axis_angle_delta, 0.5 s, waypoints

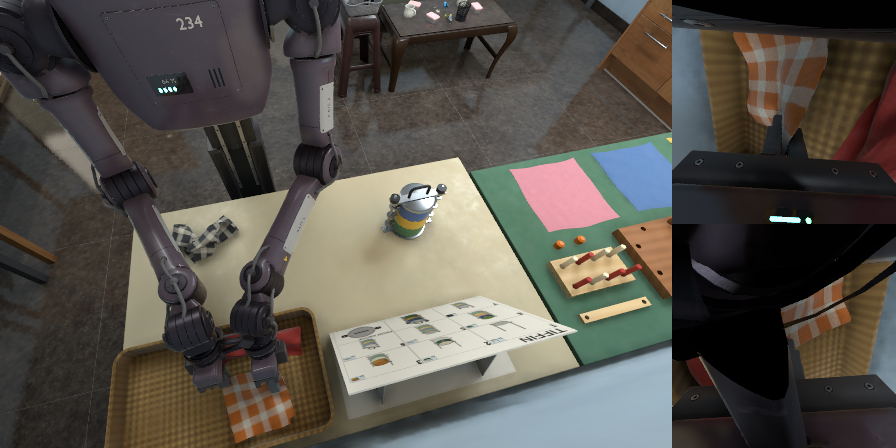R 561 -100 55, 34 0 -94, 94 0 34, 3. L 596 4 38, 53 0 -85, -85 0 -53, 5. Base. Camera 679 120 844, -49 13 -86, 25 97 1

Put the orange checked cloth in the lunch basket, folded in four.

right position: -3.0 0.0 -2.4; rotation: 0.12 0.99 0.05 2.2; gripper: 0.0
left position: -2.5 0.0 -1.0; gripper: 0.2
base: 0.0 0.0 0.0
